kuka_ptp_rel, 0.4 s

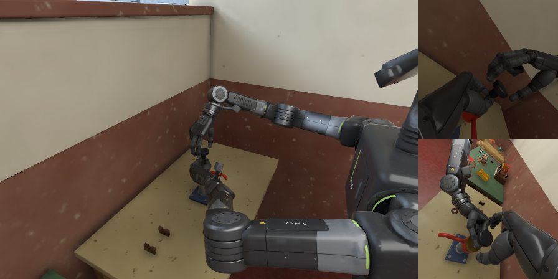R joints 85 25 -61 63 97 -82 -43, 588 -104 238, 0 1 -100, 21 98 1, 69, tips 15 5 124, 24 89 125, 7 89 125, -10 41 66, -21 39 60. L joints 84 18 -113 86 -42 -38 -139, 589 -110 187, 22 -97 -4, -98 -22 0, 0, tips 15 -42 123, 17 -51 125, 6 -45 62, -10 -42 56, -22 -42 51. Torso joints 294. Base. Camera 246 612 724, 35 -80 -49, -91 -41 2

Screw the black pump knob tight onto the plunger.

R: PTP_REL {A1 0.03, A2 -0.08, A3 0.00, A4 0.06, A5 -0.03, A6 0.03, A7 0.14}
R: GRIP(57.7)
R: SET_thumb({thumb_x 0.6, thumb_y 7.4, thumb_z -0.5})
R: SET_index({index_x 0.0, index_y -5.2, index_z 0.0})
R: SET_middle({middle_x 0.0, middle_y -5.2, middle_z 0.0})
L: PTP_REL {A1 0.02, A2 -0.03, A3 -0.01, A4 0.01, A5 0.06, A6 -0.02, A7 -0.05}
